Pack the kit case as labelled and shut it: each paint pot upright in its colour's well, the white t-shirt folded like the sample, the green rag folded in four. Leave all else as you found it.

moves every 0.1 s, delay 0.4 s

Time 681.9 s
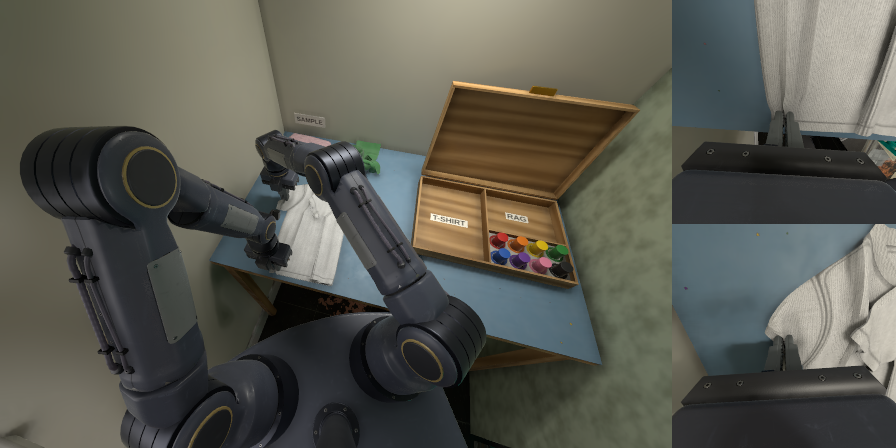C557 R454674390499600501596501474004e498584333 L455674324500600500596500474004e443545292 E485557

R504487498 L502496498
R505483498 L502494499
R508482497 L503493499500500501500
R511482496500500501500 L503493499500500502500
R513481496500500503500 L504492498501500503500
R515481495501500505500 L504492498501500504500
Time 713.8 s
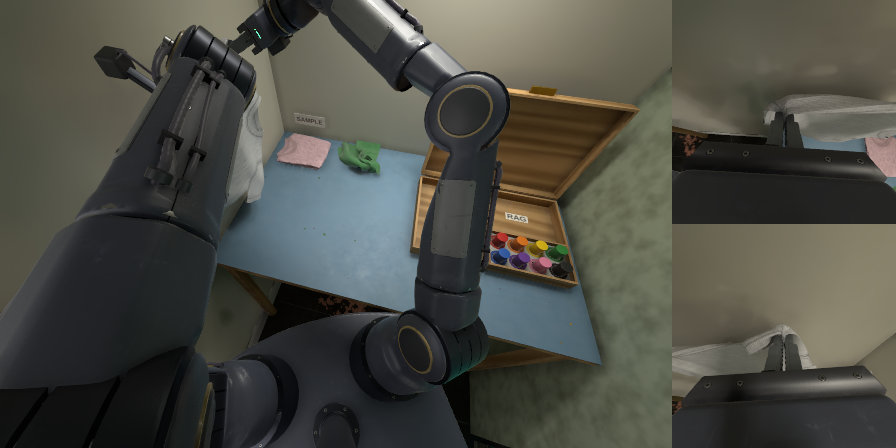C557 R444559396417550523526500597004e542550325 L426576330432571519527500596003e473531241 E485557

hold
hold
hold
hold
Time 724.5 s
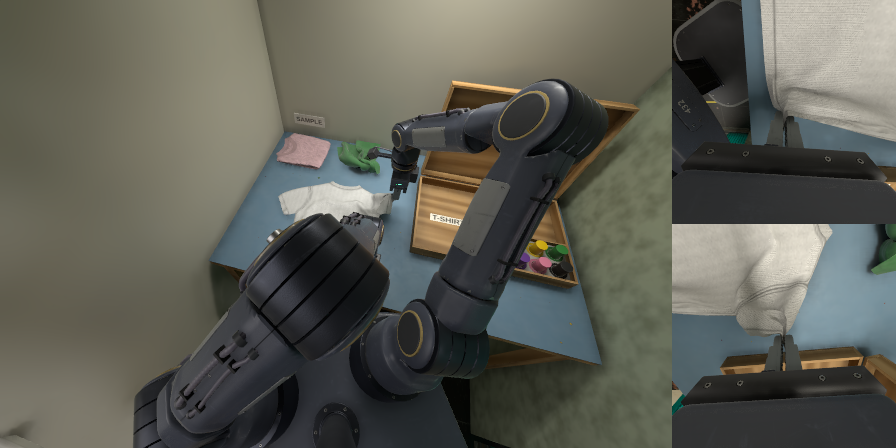C557 R544654377509600498527500596004e563549319 L515666314508600498526500596003e492548268 E485557

R466494503498500491500 L487497498498500491500
R465497503498500491500 L487498498498500491500
R466501503498500491500 L487499498497500491500
R468505503498500491500 L488500498497500492500
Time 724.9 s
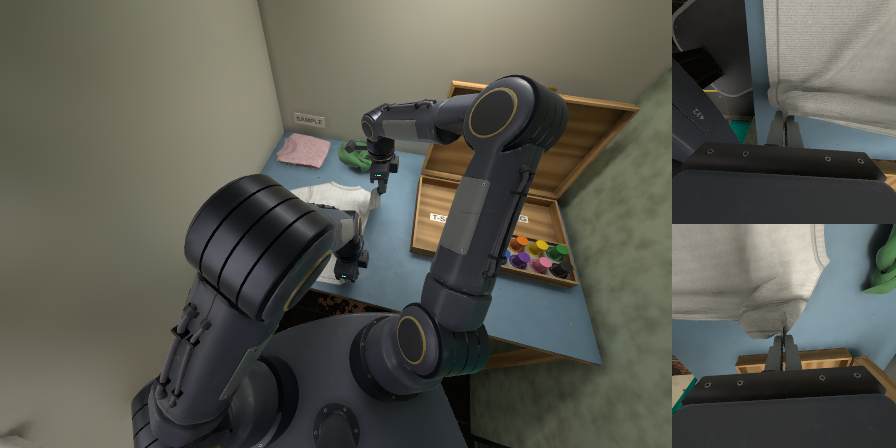C557 R533649378519598494526500596004e557550322 L511664314519598495527500596003e484544273 E485557

R469509503498500492500 L489501498498500492500
R471512502498500492500 L490502498498500492500
R474514502498499492500 L490503498498500492500
R477516502498499492500 L491504498498500492500
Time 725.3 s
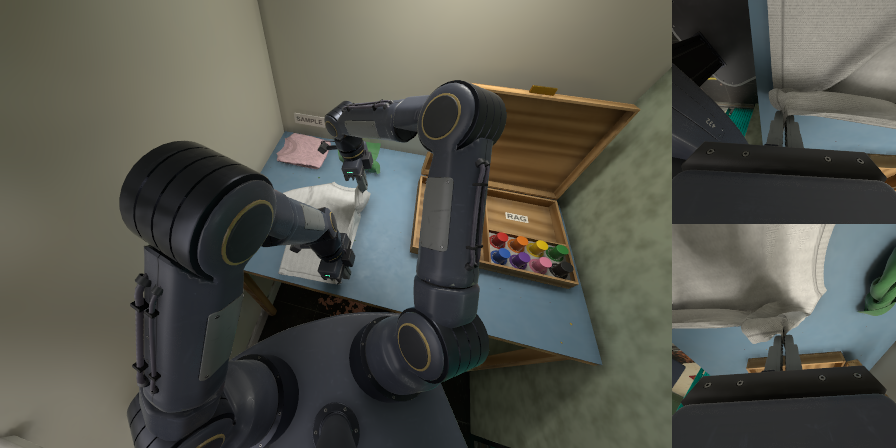C557 R517649380534594491527500596004e539557330 L505664314533594491526500596003e468542282 E485557

R480517501498500493500 L492504498498500492500
R484517501498500493500 L494504499498500493500
R487517501498500494500 L495505499498500493500
R490517500499500495500 L497505499498500494500
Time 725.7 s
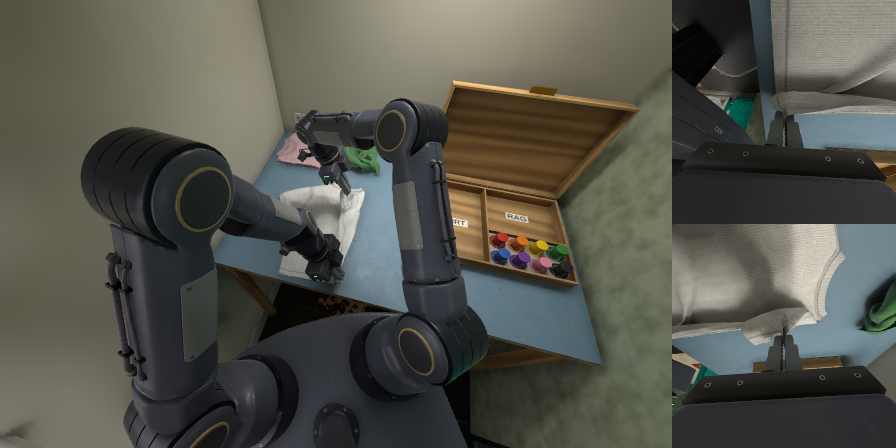C557 R506655381545588488526500597004e525567336 L501665313544589488526500596003e457544289 E485557

R492517500499500495500 L497504499499500495500
R495514500 L498503498
R497512500 L498503498
R499507499 L500502499
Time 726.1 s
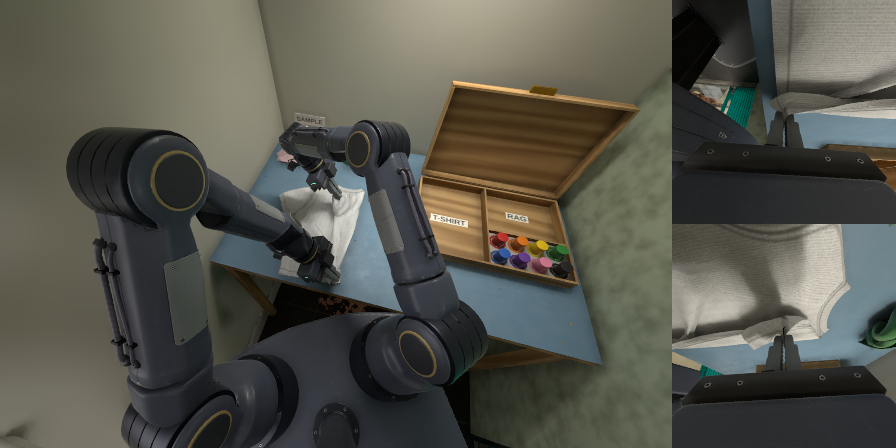C557 R500663382553583485526500596004e515577338 L499668313553583485526500596003e448548295 E485557

hold
hold
hold
hold
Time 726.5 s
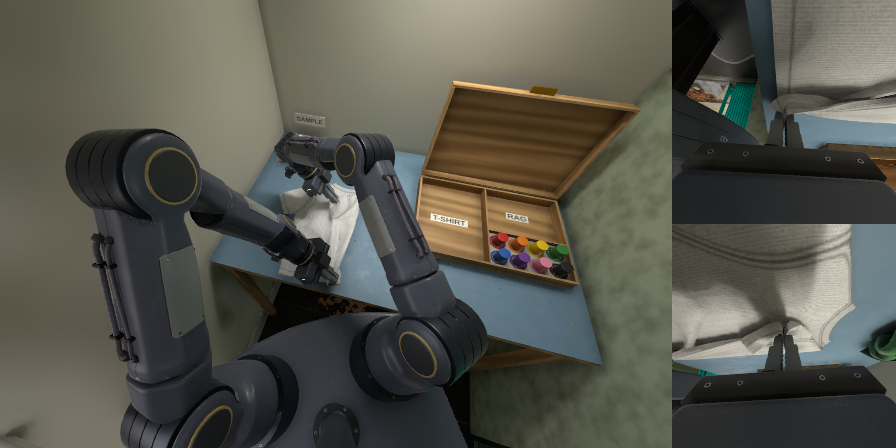C557 R498668382555582485526500597004e512583339 L498669313555582485526500596003e446549297 E485557

hold
R501499500
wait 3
R502498499 L501499498
R504496498501500501500 L502498498500500501500
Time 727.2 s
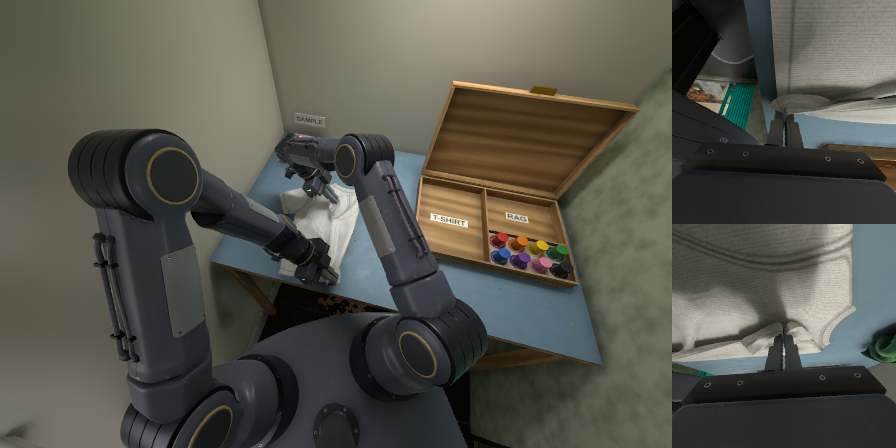C557 R499668382555582485526500597004e512582339 L499669313555582485526500596003e446549297 E485557

R508492497501500503500 L504496497501500503500
R511489496501500505500 L506495496501500505500
R513486496502500507500 L508494495501500507500
R514484495502500507500 L509494495502500507500
R515484495502500507500 L509493495502500507500
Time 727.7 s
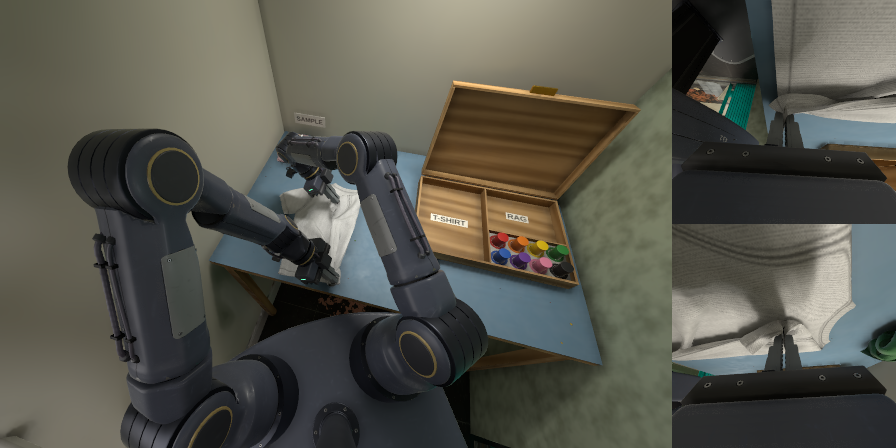C557 R500667382554583486526500597004e513581339 L499669313554583485526500596003e446549297 E485557

R515484496502500507500 L509493495502500507500
R515484496502500507500 L509494495502500508500
R516484495502500508500 L509495495502500508500
R517486494502500508500 L510496494502500507500
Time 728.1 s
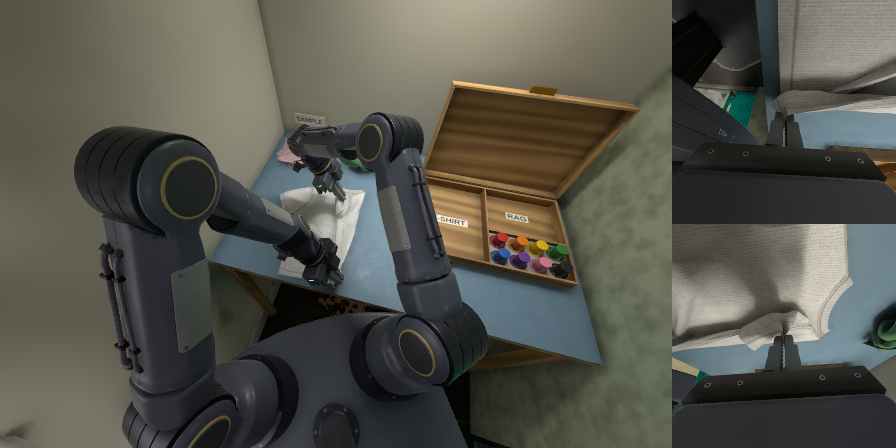C557 R505661381546588488526500597004e522571338 L502666311546588487526500596003e454545291 E485557

R518488494502500508500 L511497494503500507500
R519492495502500508500 L513499494503500508500
R520495495502500508500 L514500494503500509500
R520499494502500509500 L515502493502500509500
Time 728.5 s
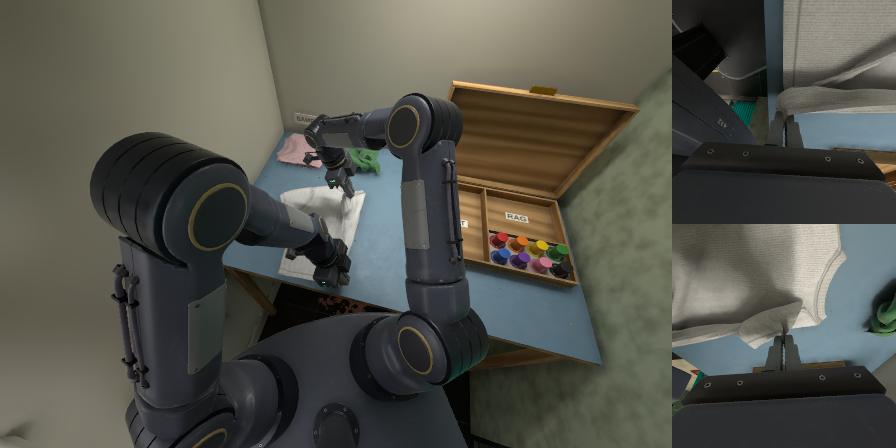C557 R512655379536593491526500597004e533561334 L506664309536593490526501596003e465541283 E485557

R520501494502500509500 L515504493502500508500
R520503494502500508500 L515506493503500508500
R520504494502500508500 L516506492503500508500
R520505494503500508500 L516507492502500508500
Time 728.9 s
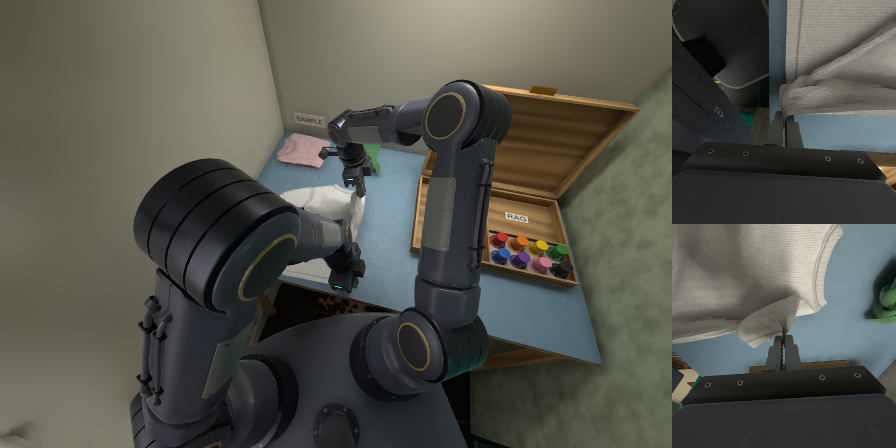C557 R520652377524597494526500597004e544554328 L512664307524597494526500596003e477541274 E485557

R519505494503500508500 L514507493502500508500
R517504494502501507500 L513506494502500508500
R515503495502501506500 L512505494502500506500
R511502497501500504500 L508503496501500504500
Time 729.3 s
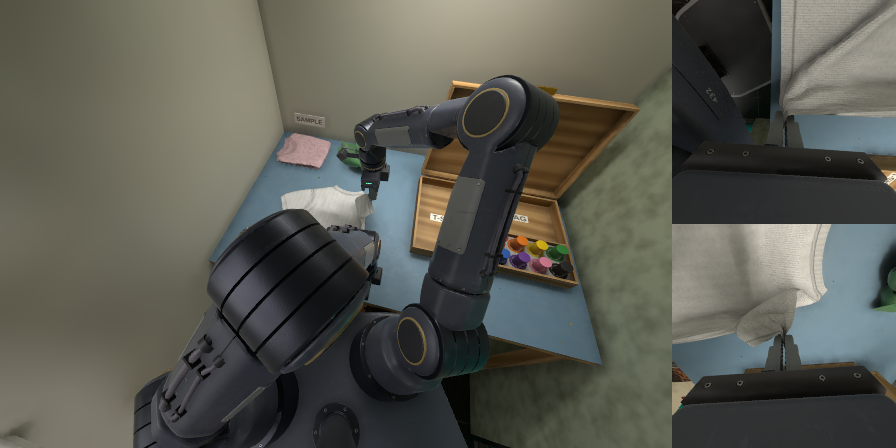C557 R530655375511599497526500597004e557550322 L520667304511599497526500596003e493546263 E485557

R506501498501500503500 L505502497501500503500
R502500499
L500500498500500500500
hold
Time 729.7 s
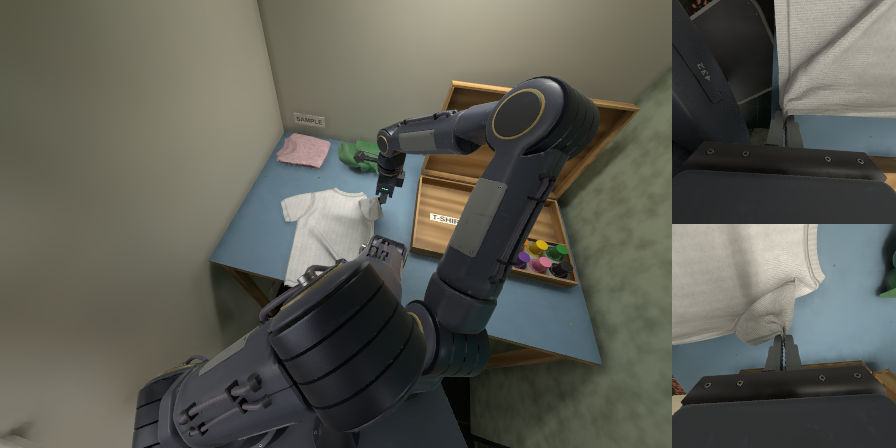C557 R537656373502600500527500596004e564549319 L524669302501600500526500596003e501551256 E485557

hold
hold
hold
R498496499 L499497499
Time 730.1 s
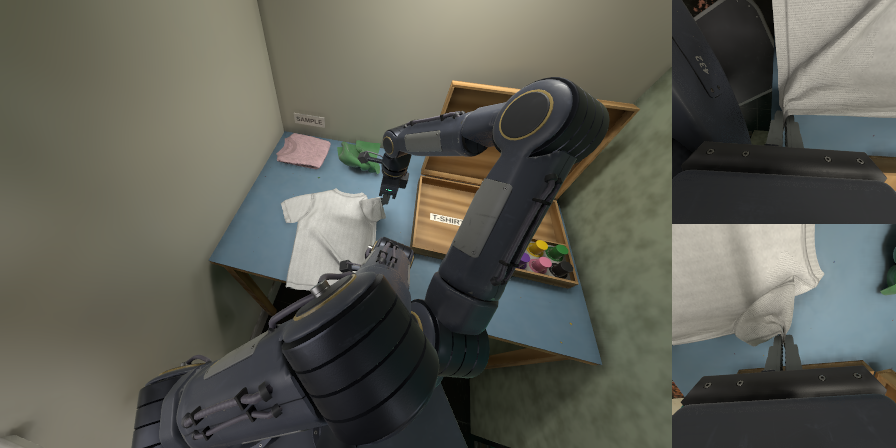C557 R537657373500600500527500596004e565549318 L525670302500600500526500596003e502552255 E485557

R497493499 L498496499
R495491500 L497495499
R492491500500500499500 L496494500500500499500
R489492501499500496500 L495493501499500495500e483488514
R487494501498500492500 L493494501498500492500e475484523
R482496501497500489500 L492494502497500489500e471485526
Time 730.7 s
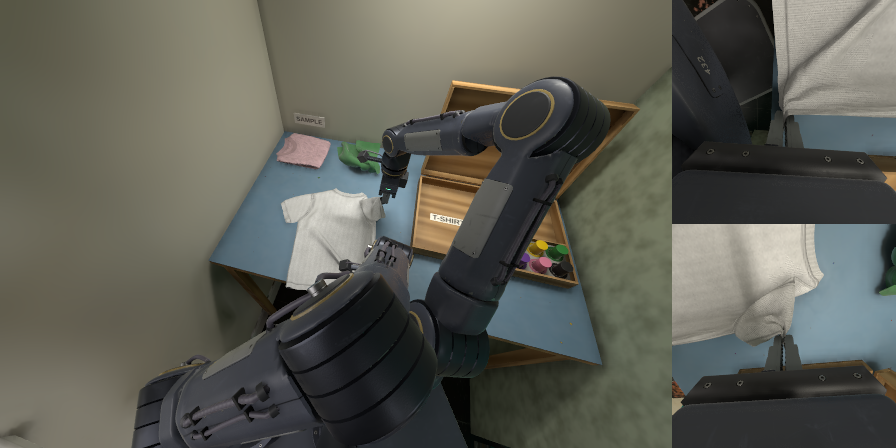C557 R537655373500600500527500596004e565548318 L525669302500600500526500596003e502552255 E485557

R480498501497500488500 L491494501497500488500
R478501501497500487500e473511519 L490495501496500488500
R476505501497500487500e470515520 L489497502496500488500
R475509502497500488500 L488499503496500488500
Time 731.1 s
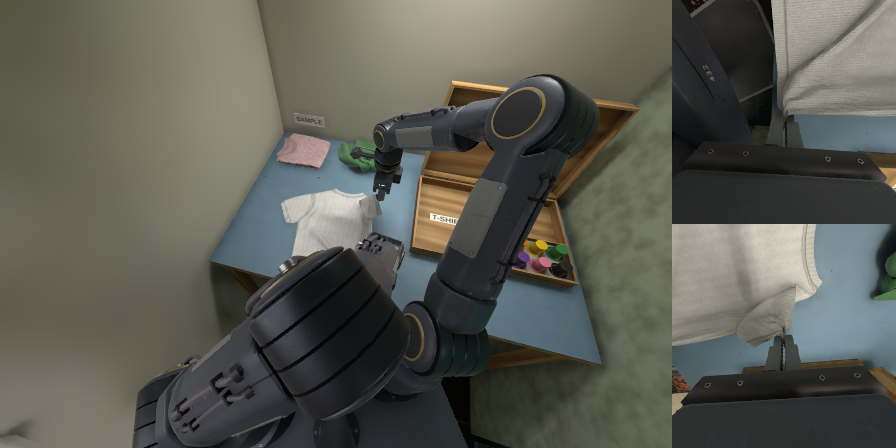C557 R533653374506600499527500596004e561548319 L523667303506600499527500596003e495547260 E485557

R475511502497500488500 L488500502497500488500
R477512501497500488500 L490501502497500488500
R479514501497500488500 L490503501497500488500
R482516501497500489500 L492504501497500488500
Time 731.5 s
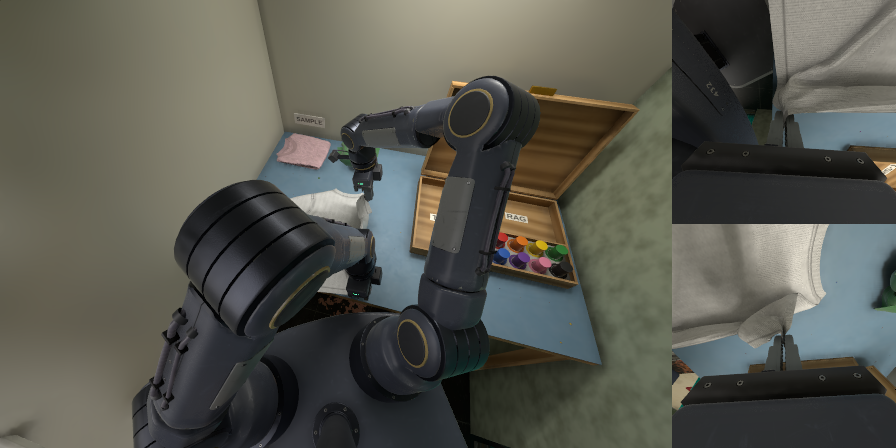C557 R522654374526596493527500596004e545554328 L519665304526596493527500596003e478542275 E485557

R485515500497499490500 L493504501497500489500
R489514500498499491500 L495505500497500490500
R491513500498500492500 L496505500498500491500
R495511500498500494500 L497504500498500494500
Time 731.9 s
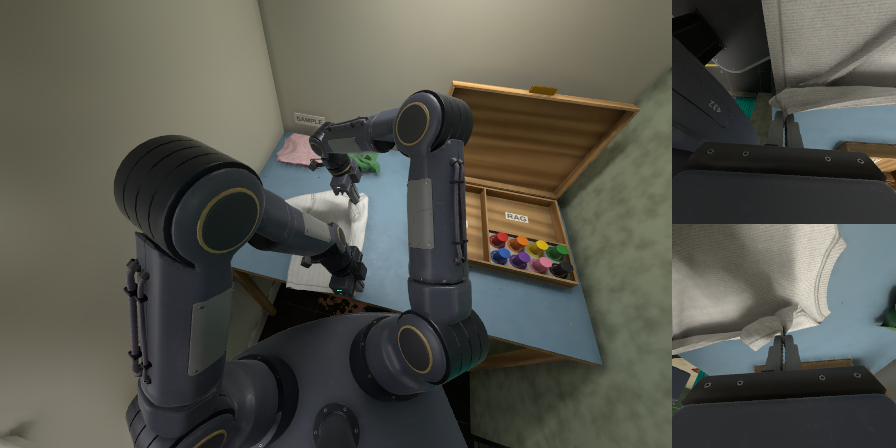C557 R513660375543590488527500596004e530564335 L514666305542590488527500596003e461544289 E485557

R497509499499500497500 L498503500
R498504499 L500502499
R499501499
hold
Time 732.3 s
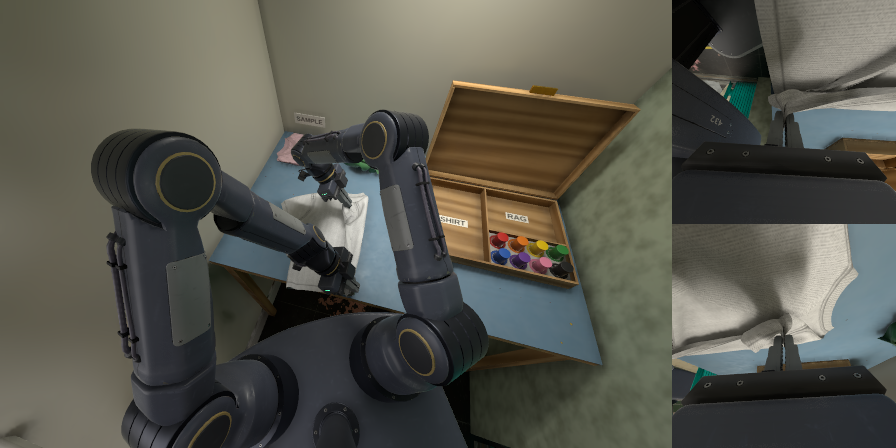C557 R509665376553584486526500597004e522571338 L513668306554583485527500596003e451549297 E485557

hold
hold
R500500499500500500511 L500500500501500500512
hold
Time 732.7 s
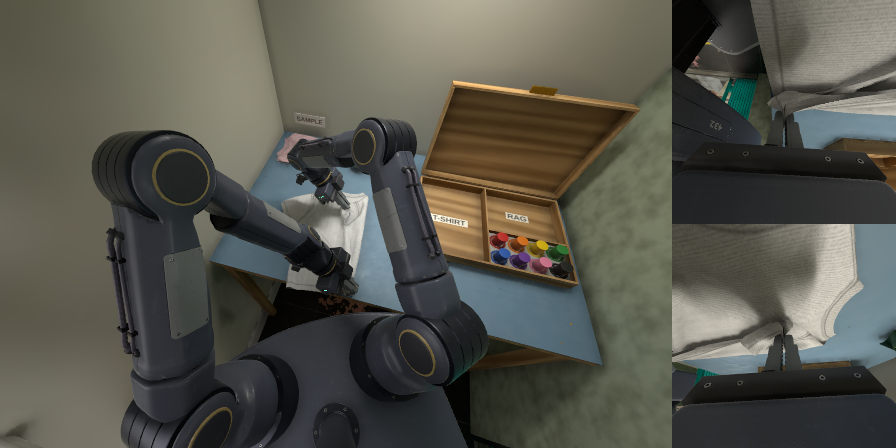C557 R508668376555582485526500597004e520574338 L512669306555582484527500596003e449551299 E485557

hold
hold
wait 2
R500499499500500500520 L500499499500500500520
hold
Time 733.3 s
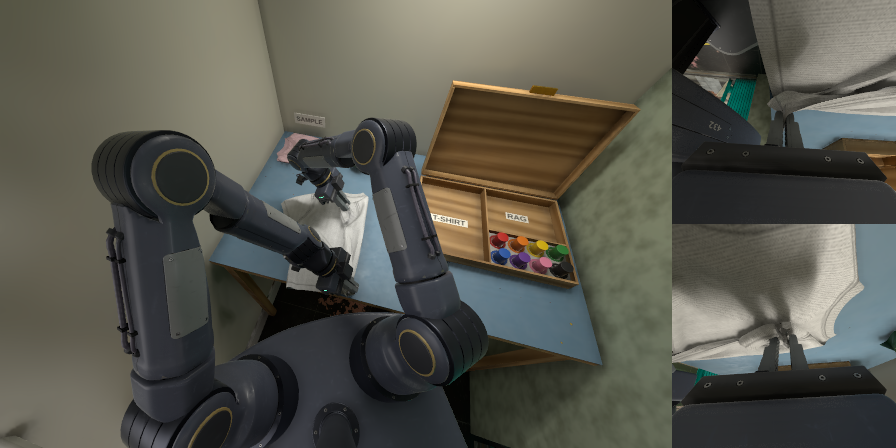C557 R508668376555582485526500597015e520574339 L512669306555582485527500596015e449551299 E485557

hold
hold
R500499499500500500505 L500500499500500500505
hold
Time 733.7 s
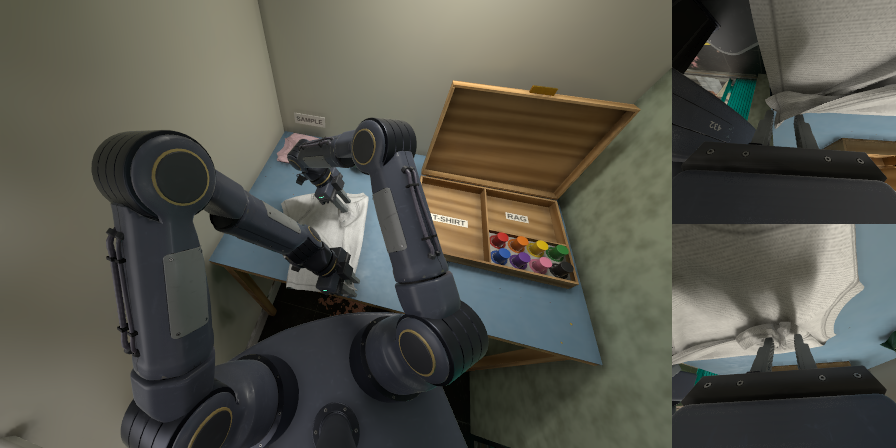C557 R508668376555582485526500597035e520574339 L512669306555582485527500596035e449551299 E485557

hold
hold
R500499499501500501500 L499499499
R500498499501500502500 L499498499500500502500
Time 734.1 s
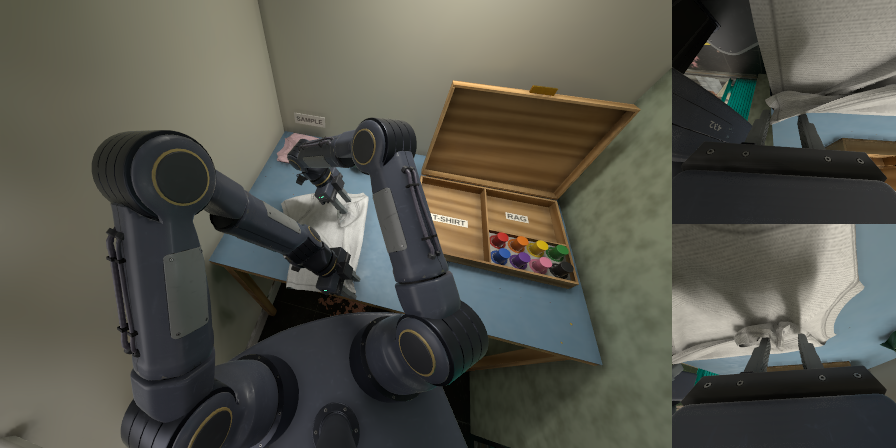C557 R508668376555582485526500597040e520574339 L512669306555582485527500596040e449551299 E485557

R499496499501500504500 L499497500501500504500
R498495499502500506500 L499496500502500506500
R497494500503500508500 L498495500503500508500
R497493499503500510500 L497493501503500510500
R497492499503500511500 L497493501503500511500
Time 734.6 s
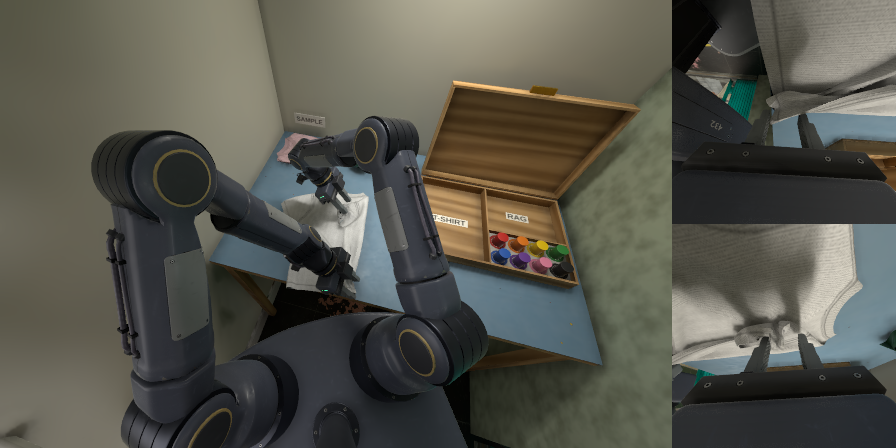C557 R508668376553584486526500597040e521573338 L512668306553584485527500596040e451549297 E485557

R496491499503500511500 L497493501503500512500
R496492500503500511500 L497493501503500511500
R497493500502500510500 L497493501503500510500
R497494499502500507500 L497495501502500508500
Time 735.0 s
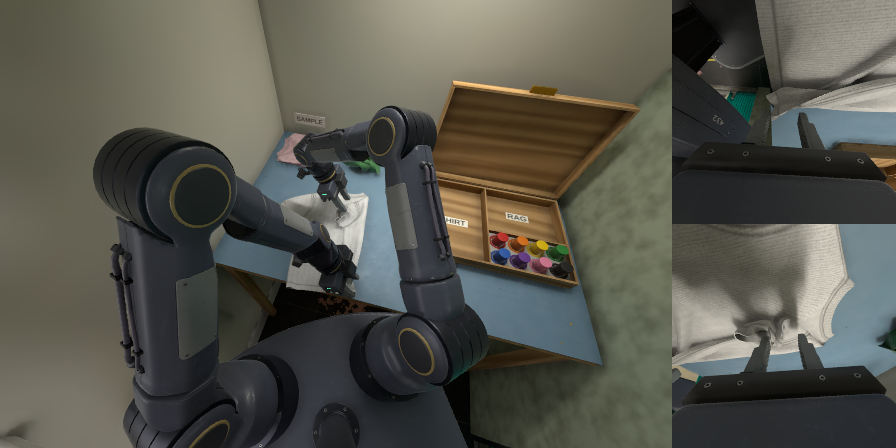C557 R507665376541591489526500597040e528566336 L511666307541591489527500596040e462543287 E485557

R499496499501500505500 L498496500502500505500
R499497499501500503500
hold
R499499499
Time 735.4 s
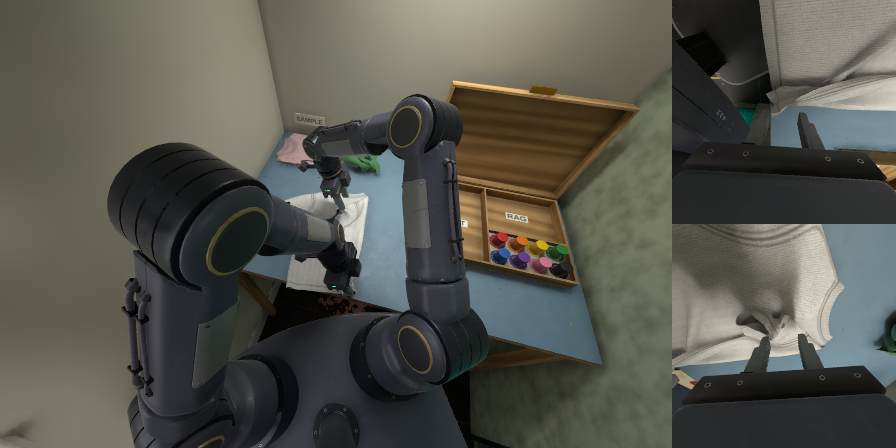C557 R505662376528596493526500597040e534562334 L509663307527596492527500596040e473540276 E485557

hold
hold
hold
hold
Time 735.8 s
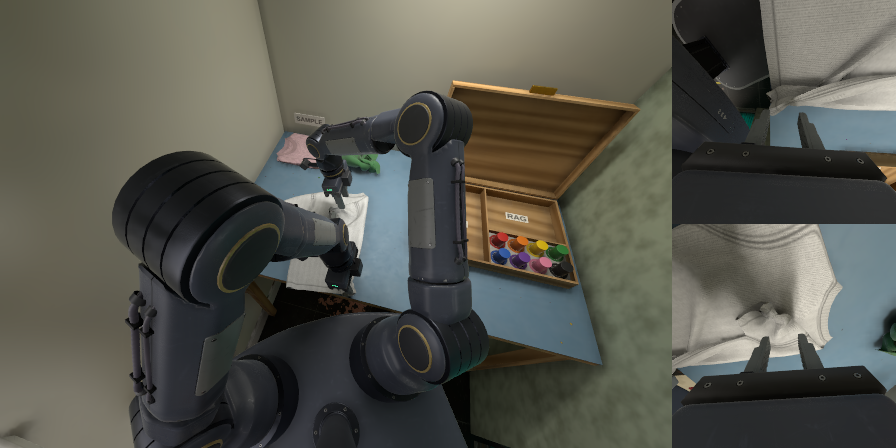C557 R505662376525597493526500597040e536561334 L509663308525596493527500596040e474540275 E485557

hold
L500500499500500501500
R499500498500500501500 L500500499500499502500
R499501498501500503492 L500501500501500503496
R500501497502500507500 L499503501502500506500
R500502497503500510500 L499505502503500510492
R499503496503500512500 L500506502503500513500
R498504496503500513492 L500507502504500513500
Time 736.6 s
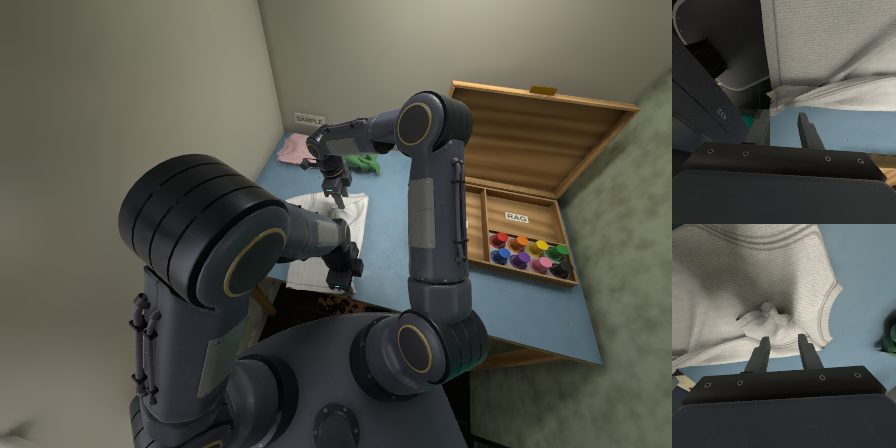C557 R505662376524597493526500597040e536561334 L509663308524597493526500597040e475540274 E485557

R497507497503500511500 L498509502503500510500
R497510497502500507496 L497510502502500507500
R495513499501500503500 L496511502
R494514500 L494511501501500501497
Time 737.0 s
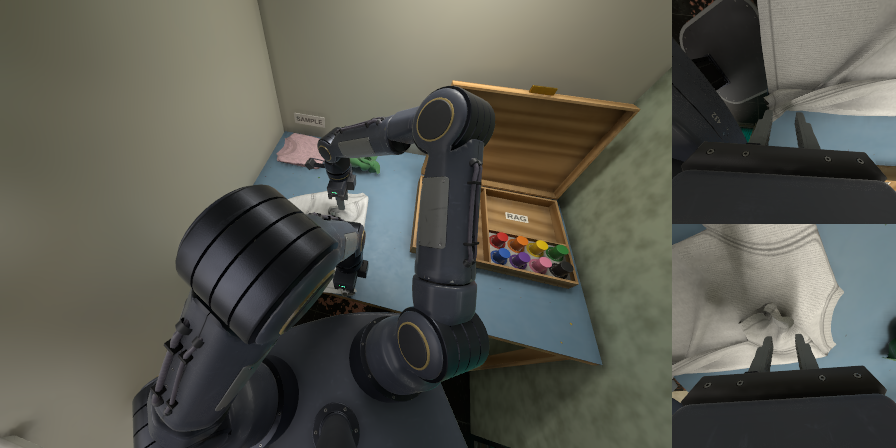C557 R504664375507600498526500597024e545558332 L509666309506600498526500596032e488544267 E485557

R489510502 L491508501
R485504503 L489503501
R484501503 L487500502
R483500503 L486500502
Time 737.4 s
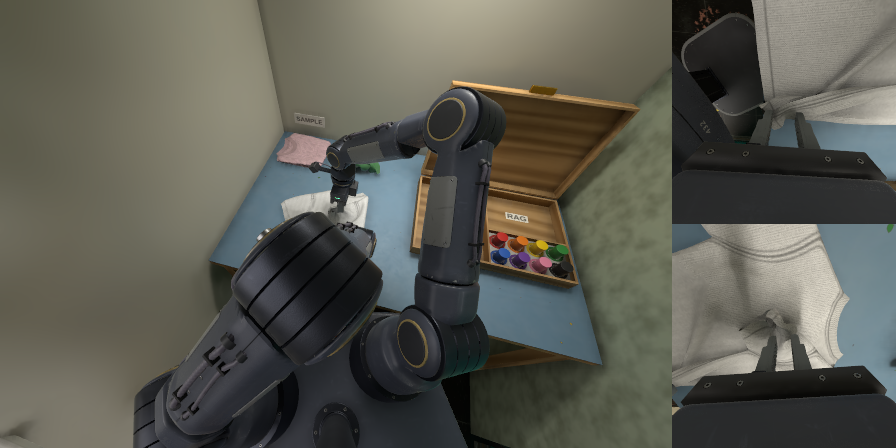C557 R503669375500600500526500597020e546560333 L508671310500600500526500596032e493548267 E485557

R483499504 L486500503
R483499504 L486500503
R484499503 L487499502
R484498503500501500503 L487498502500501500500
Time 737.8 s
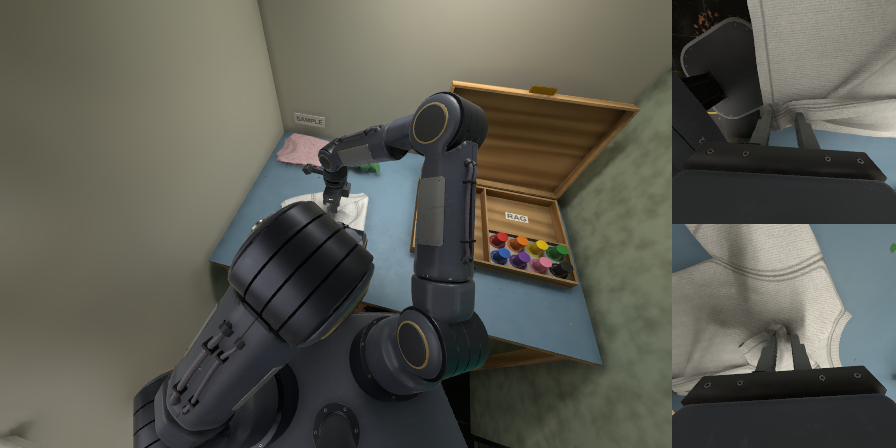C557 R496671376500600500526500597020e541563335 L503672311500600500526500596032e491547270 E485557

R484494501500505500500 L487494503500505500500
R486490500500509500505 L487490503500509500500
R489489501501510500500 L489489501500510500500
R491490500500509500500 L491491501500508500500
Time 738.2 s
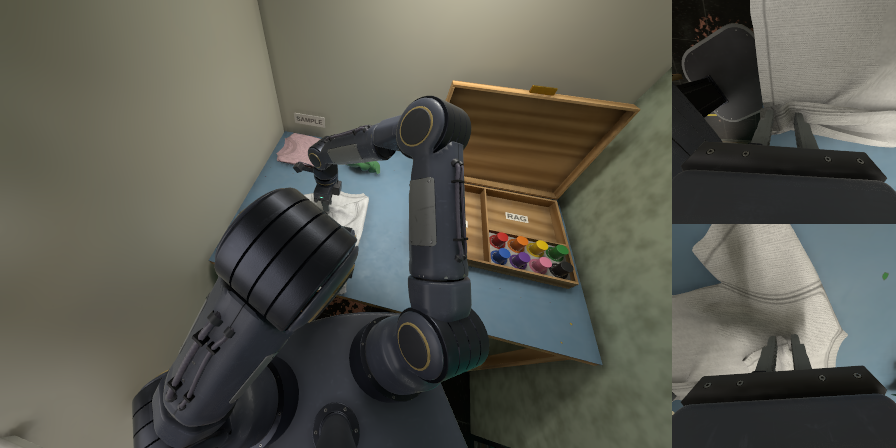C557 R490670378500600500527500596020e537565337 L497671313500600500527500596029e488546272 E485557

R494492500500507500500 L494494501500506500500
R496495500500504500500 L496496500500504500500
R497497499500504500500 L497497499500504501500
R497498498500506500500 L497498500500506500500
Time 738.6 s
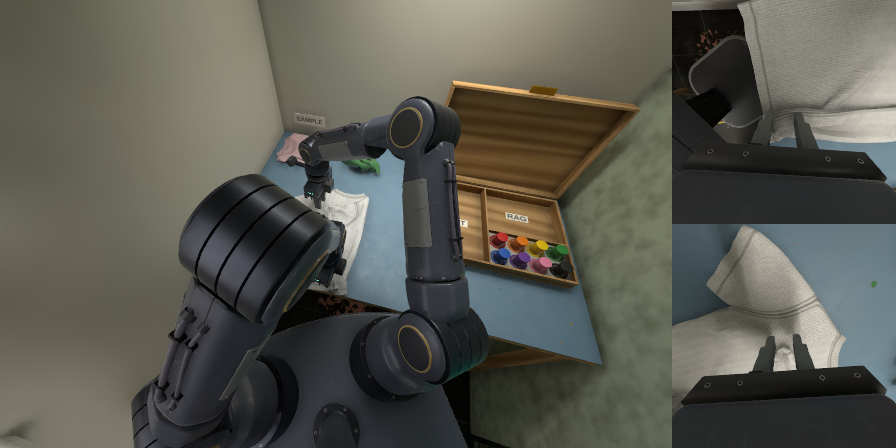C557 R485666379500600500539500592025e533564336 L493668314500600500539500592029e482543272 E485557

R494498498501510500500 L495497500500511500500
R490497499501515500503 L491497500500515500500
R488497498500518500500 L490497500501517500500
R489498498500518500504 L490497501501518500500
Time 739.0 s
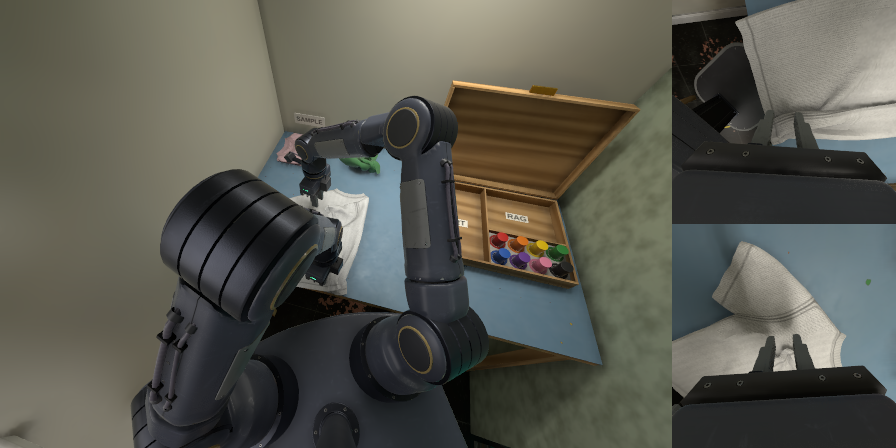C557 R483665379500600500546500589025e532564335 L491666314500600500546500589029e481542273 E485557

R490498498500517500500 L490497500500517500500
R490497498500517500500 L490497500500517500500
R489497498500517500500 L490497500500517500500
R490497498500517500500e493502500 L490496500500517500500
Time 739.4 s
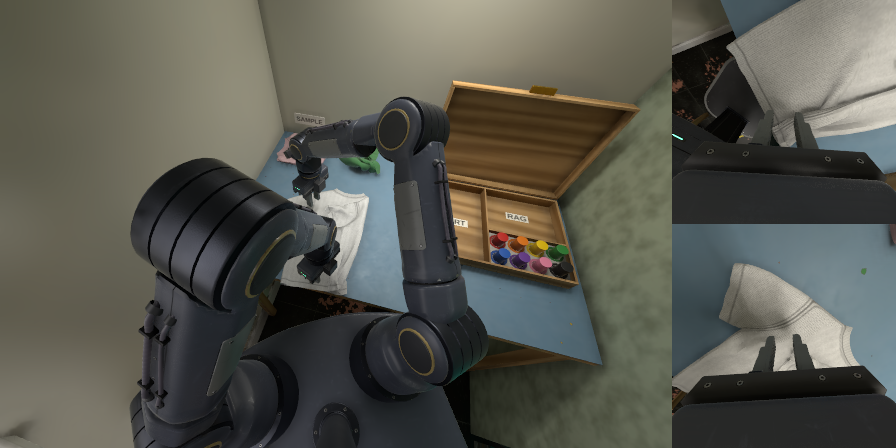C557 R479664378500600500566500575028e527563334 L487665315500600501566500575029e475540274 E485557

R490497498500517500500 L490496500500517500500
R490497499500518500503 L490497501500518500503
R489497498500517500500 L490498500500518500500
R489497498500517500504 L490497500500517500500
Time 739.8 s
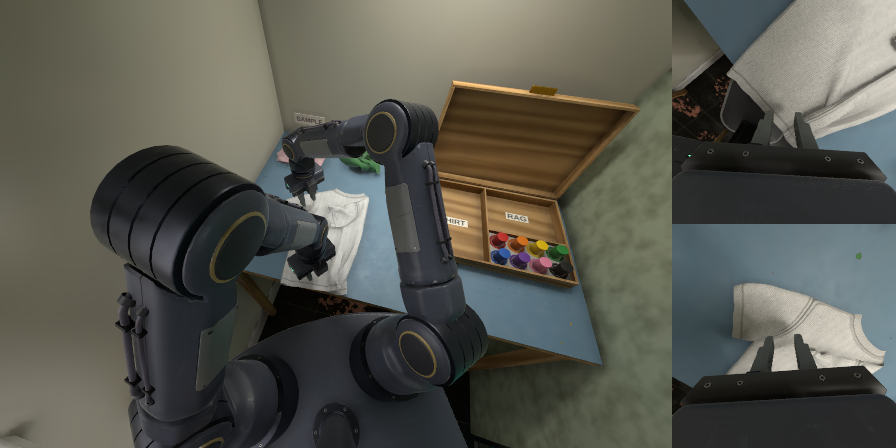C557 R475664378500600500581500558029e524563333 L484664315500600500581500559029e471539276 E485557

R490497498501518500500 L490496500500517500500
R490497498501518500504 L490496501500518501500
R490497498500517500500 L490497501500517500500
R490497498500517500500 L490497500500517500500
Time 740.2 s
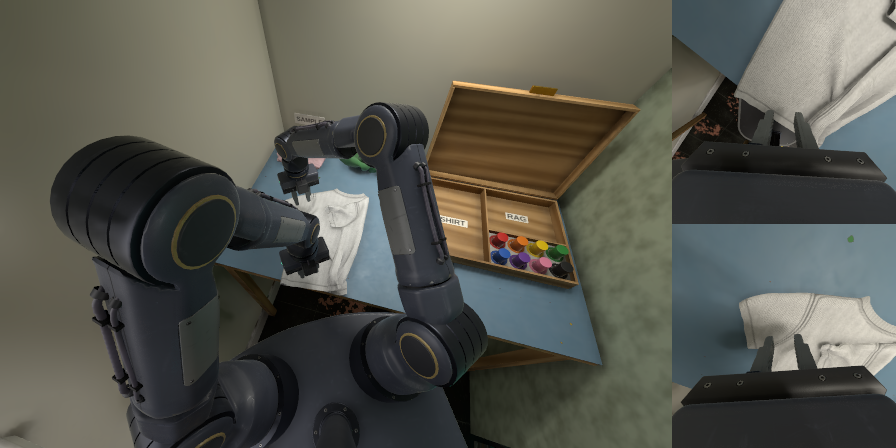C557 R470663378500600500594500535029e520563332 L479663316500600500594500535029e465538277 E485557

R489497499500517500500 L490497500500517500500
R489497498500517500500 L491497500500517500500
R490497498500517500503 L490497500500517500500
R491497498500517500500 L491497500500517500500
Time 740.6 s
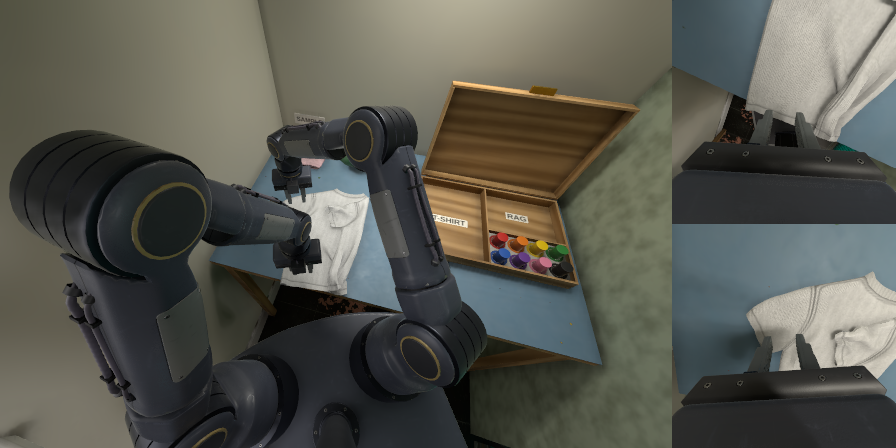C557 R466662377500600500600500506033e515564330 L475662316500600500600500506032e457537278 E485557

R493498499500513500500 L493497500500513500500
R495499499500508500500 L496498500500508501500
hold
hold
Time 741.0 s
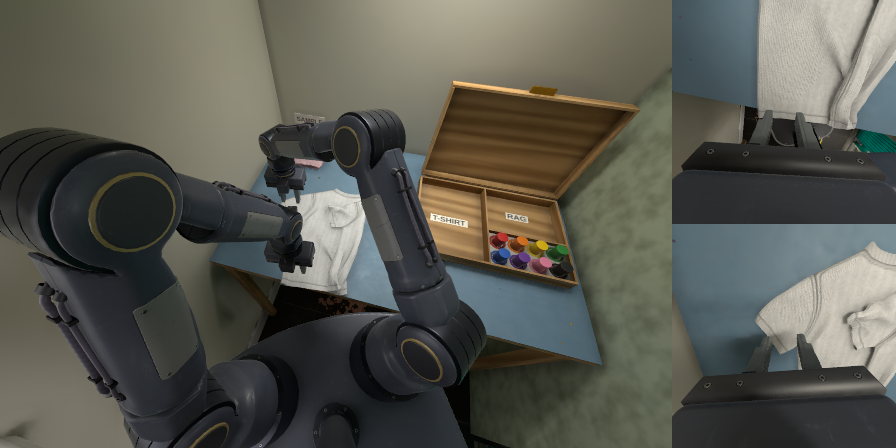C557 R461661377500600500598499481036e510564329 L471661317500600500598500481032e451536279 E485557

hold
R500501499 L499501499
R500503499 L498504499
R499507500 L496508499
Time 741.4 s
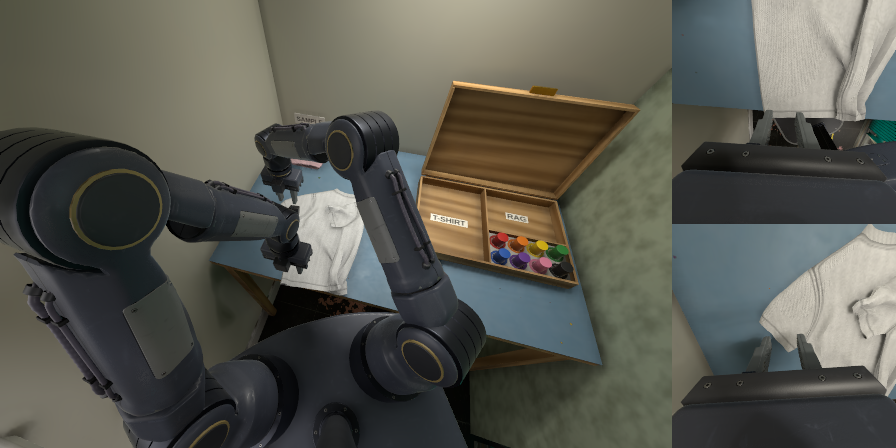C557 R460661377501600500596499474036e509565328 L469660317500600500597500474032e450536279 E485557

R498511500 L494512499500500500497
R497515500 L493515499
R498516500 L492516499
R498515500 L492515499
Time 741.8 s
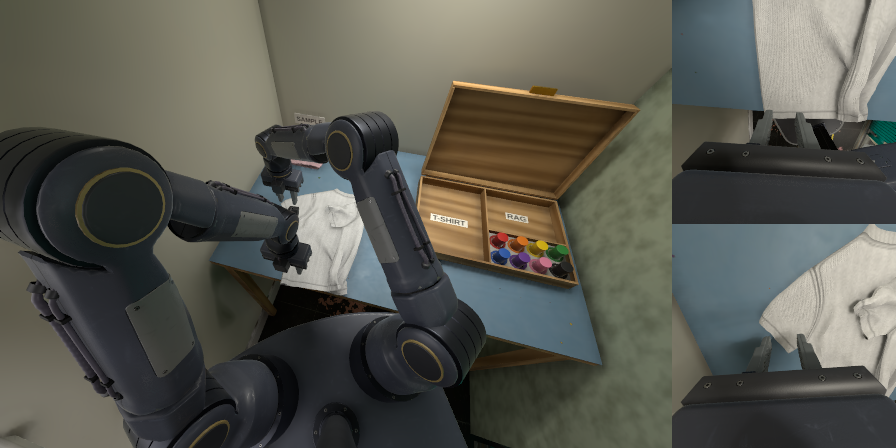C557 R460662377500600500596499474036e509565329 L469662317500600500597500474032e450536279 E485557

R498513500501500501497 L494513499
R498508500 L496509498
R499505499 L497505499
L499502500
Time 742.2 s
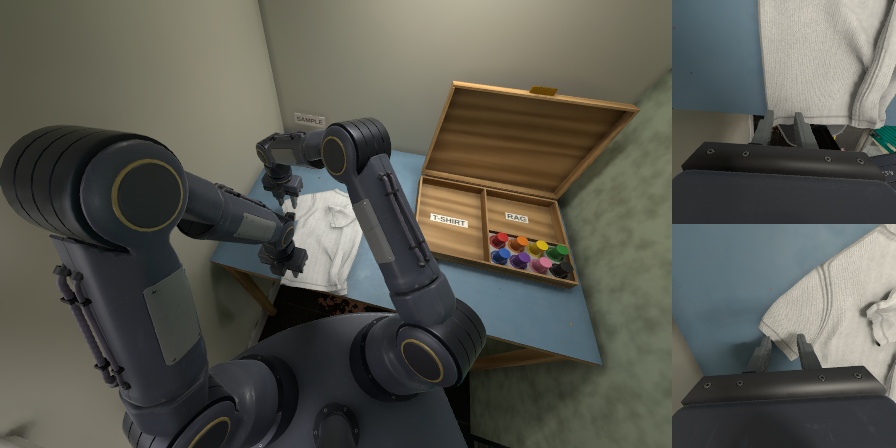C557 R458669377501600500597499474036e506570330 L465669317500600500597500474029e450540286 E485557

R500500499
hold
hold
hold
